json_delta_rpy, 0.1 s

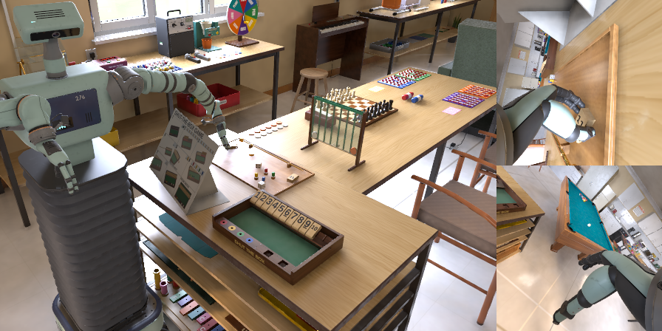R 433 -173 382, 0 0 -100, 100 0 0, 81, tips 13 -10 103, 20 89 104, 5 90 105. L 18 730 22, 22 34 -92, -84 55 0, 36, tips 12 -15 105, 20 -64 105, 5 -64 106. Base. Camera 1443 -459 973, -63 59 -50, 68 73 1

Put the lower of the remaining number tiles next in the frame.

{"left": {"grip": 0.31}}
